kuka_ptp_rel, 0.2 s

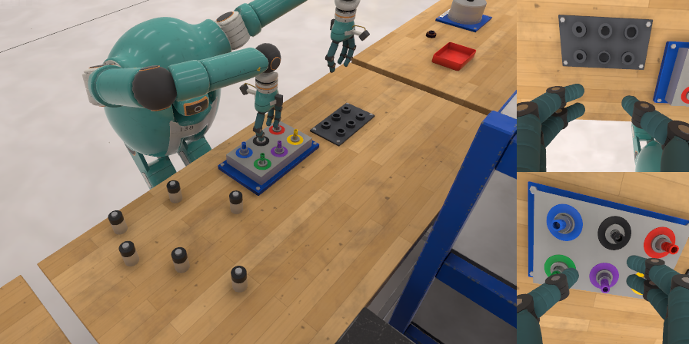R joints 134 37 -86 98 115 -80 -20, 411 59 983, -4 4 -100, -29 96 5, 52, tips 0 -35 145, 12 34 147, -12 34 147. L joints 131 101 -85 108 -67 104 -52, 419 374 1070, -1 0 -100, 3 -100 0, 40, tips 0 29 145, 12 -28 147, -12 -27 146. Torso joints 407. Base. Camera 1052 -603 1700, -52 50 -70, 71 71 -2

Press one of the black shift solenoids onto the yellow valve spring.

R: PTP_REL {A1 -1.75, A2 6.14, A3 -0.01, A4 3.02, A5 -1.37, A6 -1.60, A7 -3.09}
R: GRIP(51.9)
L: GRIP(39.9)
